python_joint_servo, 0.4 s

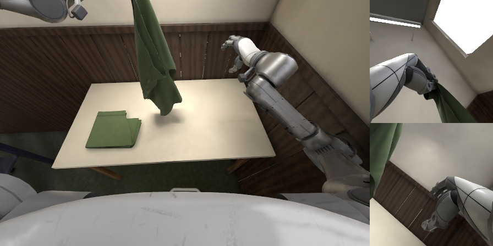R joints 29 44 -28 129 11 -57 45, 664 -180 434, 61 21 -76, 72 26 65, 81, tips 11 3 133, 25 99 135, 6 99 135, -11 99 132. L joints 127 79 -126 124 122 40 -9, 670 151 682, 64 -67 -38, -26 28 -92, 0, tips 17 -41 135, 26 -53 135, 9 -54 137, -11 -52 132. Torso joints 858. Base. Camera 125 1 763, 54 0 -84, 1 -100 0
right.servo_j([0.502, 0.776, -0.492, 2.245, 0.189, -0.999, 0.781])
right.gripper.move(0.081)
right.move_thumb(0.011, 0.003, 0.133)
right.move_index(0.025, 0.099, 0.135)
right.move_middle(0.006, 0.099, 0.135)
right.move_ring(-0.011, 0.099, 0.132)
left.servo_j([2.220, 1.382, -2.198, 2.168, 2.137, 0.698, -0.156])
left.gripper.move(0.000)
left.move_thumb(0.017, -0.041, 0.135)
left.move_index(0.026, -0.053, 0.135)
left.move_middle(0.009, -0.054, 0.137)
left.move_ring(-0.011, -0.052, 0.132)
torso.move(0.858)
base.move(0.000, 0.000, 0.000)

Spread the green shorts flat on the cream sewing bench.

right.servo_j([0.500, 0.776, -0.492, 2.246, 0.188, -0.999, 0.781])
right.move_thumb(0.011, 0.002, 0.133)
right.move_middle(0.006, 0.100, 0.135)
left.servo_j([2.077, 1.410, -2.094, 2.088, 1.736, 0.639, 0.184])
left.move_thumb(0.022, -0.081, 0.114)
left.move_index(0.019, -0.031, 0.124)
left.move_middle(0.005, -0.040, 0.129)
